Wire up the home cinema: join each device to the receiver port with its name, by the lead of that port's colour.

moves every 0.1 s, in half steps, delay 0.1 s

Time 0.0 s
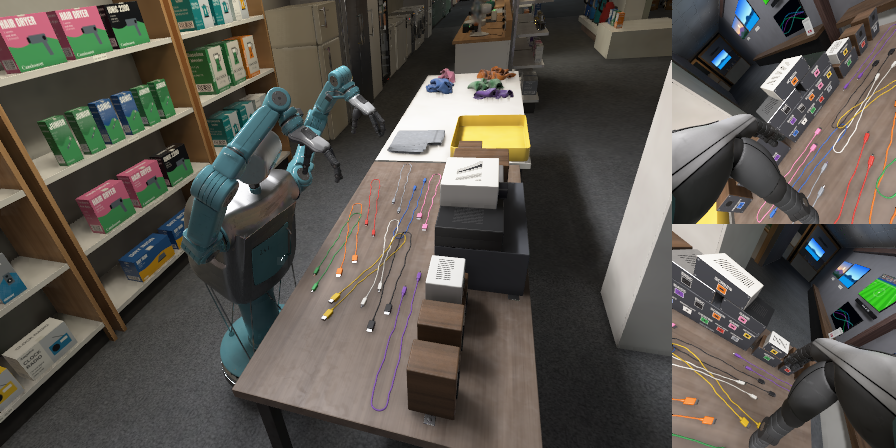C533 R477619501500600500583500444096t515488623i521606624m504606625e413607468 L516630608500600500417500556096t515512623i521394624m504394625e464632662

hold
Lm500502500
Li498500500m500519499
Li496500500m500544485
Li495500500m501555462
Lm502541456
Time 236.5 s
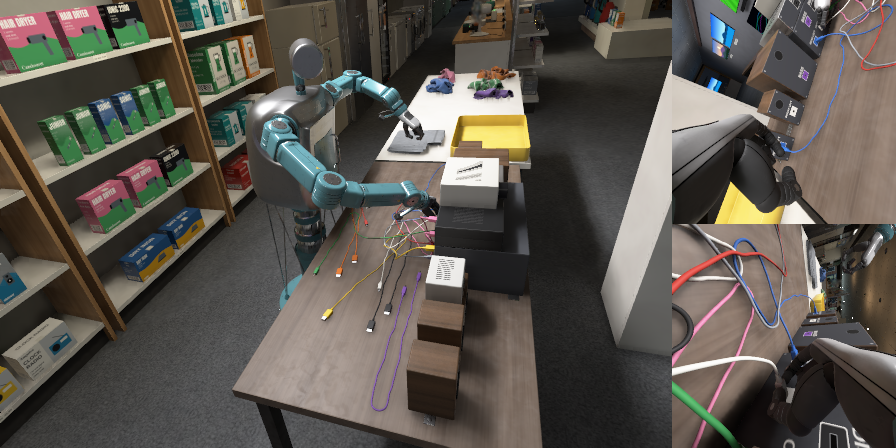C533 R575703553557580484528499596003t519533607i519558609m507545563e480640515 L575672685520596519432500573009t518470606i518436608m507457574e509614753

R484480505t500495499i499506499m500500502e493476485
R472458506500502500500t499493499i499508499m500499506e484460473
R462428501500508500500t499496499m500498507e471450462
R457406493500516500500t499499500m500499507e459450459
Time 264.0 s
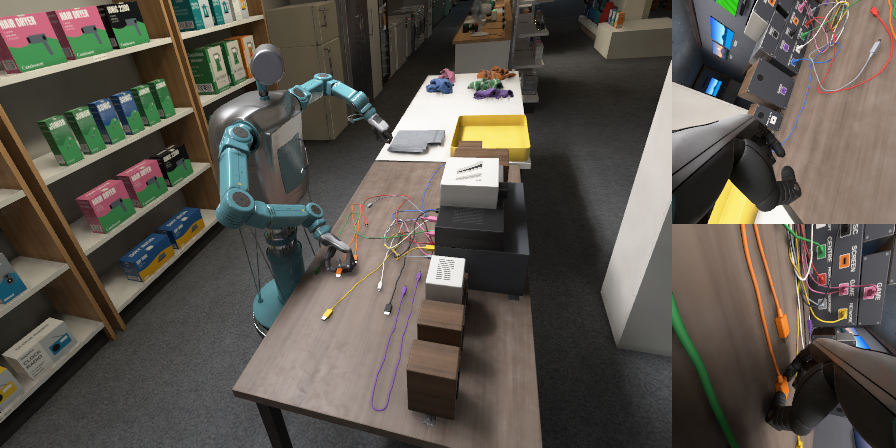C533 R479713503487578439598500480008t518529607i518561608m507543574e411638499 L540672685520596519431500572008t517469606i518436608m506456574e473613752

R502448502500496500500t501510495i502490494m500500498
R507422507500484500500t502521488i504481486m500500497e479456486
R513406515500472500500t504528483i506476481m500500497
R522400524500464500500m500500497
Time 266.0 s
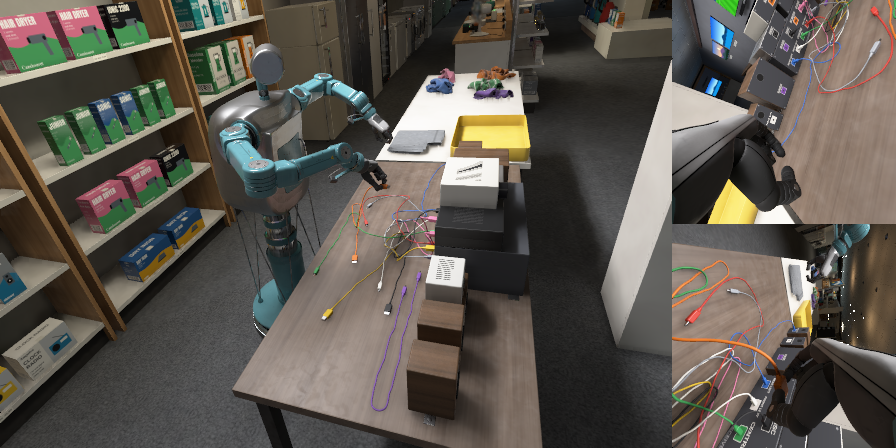C533 R527664556558578476538500593006t519532608i518561609m507545563e435618501 L540672685520596519431500572008t517469606i518436608m506456574e473613752

R504508506
hold
hold
B501500500
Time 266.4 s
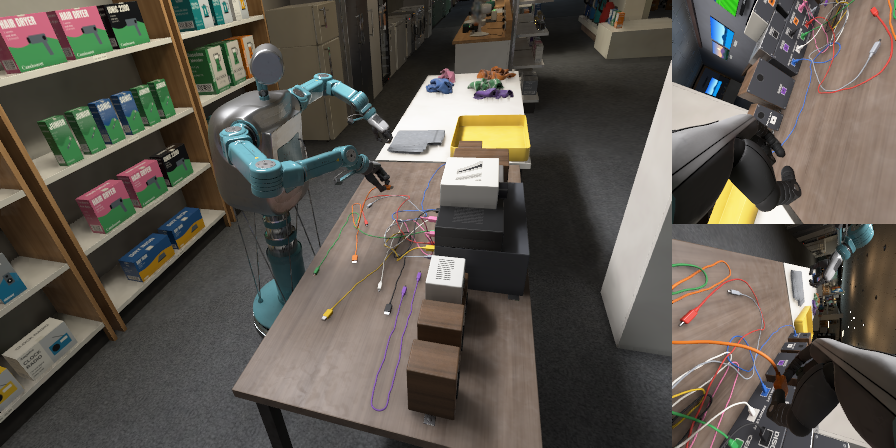C533 R529667559559578478534500594006t519532608i518561609m507545563e438619503 L540672685520596519431500572008t517469606i518436608m506456574e473613752

B509495500
R500500500500498500500 B521486500
B532479500
R503504492502500500500 B536476500
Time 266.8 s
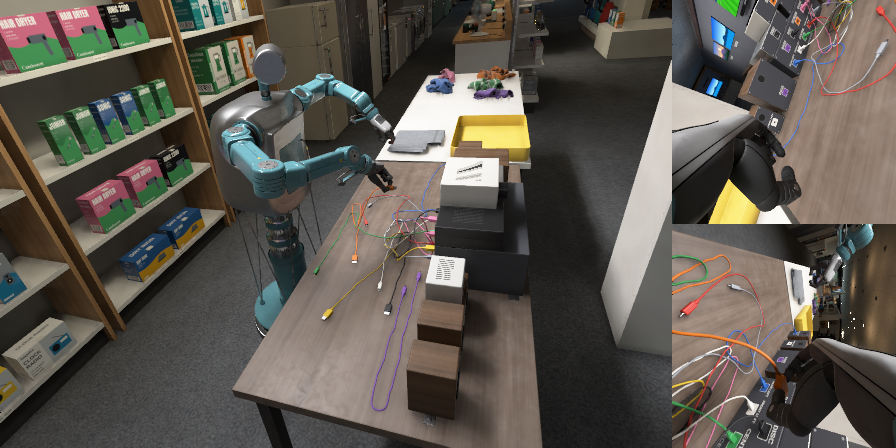C533 R533666554559578478534501594006t519532608i518561609m507545563e441619499 L544672680521596519431501572008t517469606i518436608m506456574e476613748

B532479500
B522486500
hold
hold
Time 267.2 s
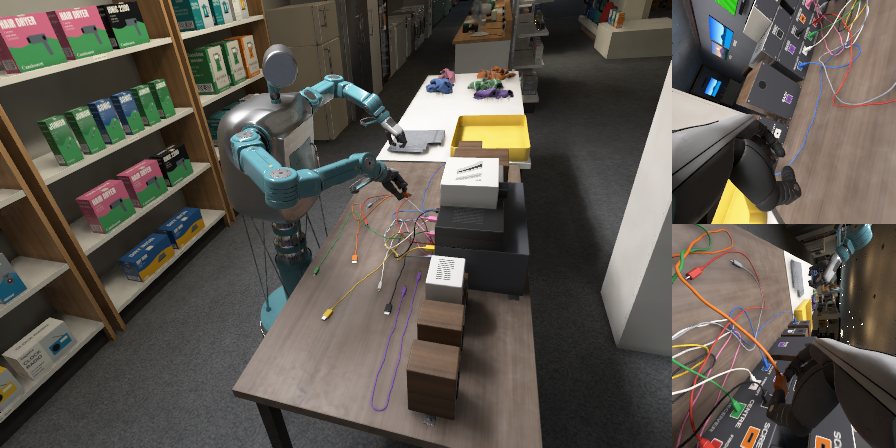C533 R542667541559578479534500594006t519532608i518561609m507545563e450619486 L553672667520596519431500572008t517469606i518436608m506456574e486613735

hold
hold
hold
hold
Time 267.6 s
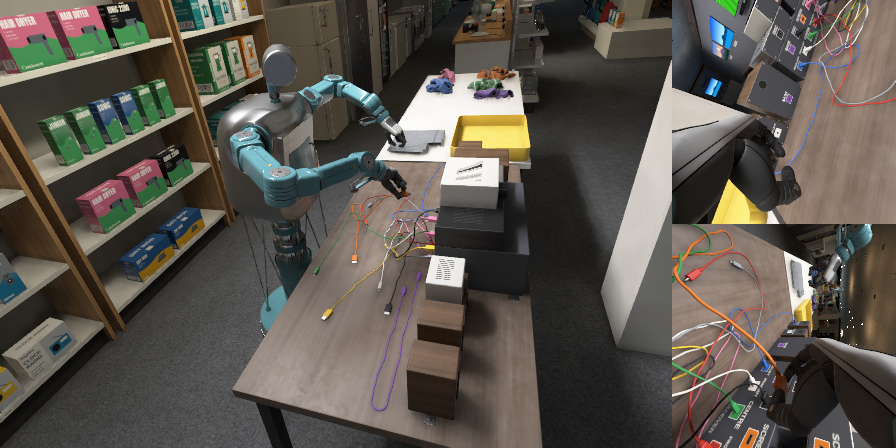C533 R541666542559578479534500594006t519532608i518561609m507545563e450619486 L552672668520596519431500572008t517469606i518436608m506456574e486613735

hold
R514512495
R529526490
R543536486
